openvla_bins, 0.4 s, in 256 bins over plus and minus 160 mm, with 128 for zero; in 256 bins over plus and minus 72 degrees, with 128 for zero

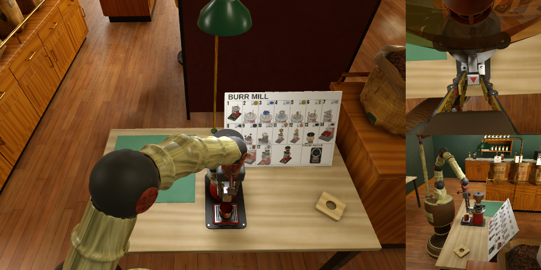R 93 210 1015, 2 60 80, 100 -2 -1, 33. Base. Camera 1084, -1 -67 -75

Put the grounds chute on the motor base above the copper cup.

128 133 133 128 128 128 43 128 128 128
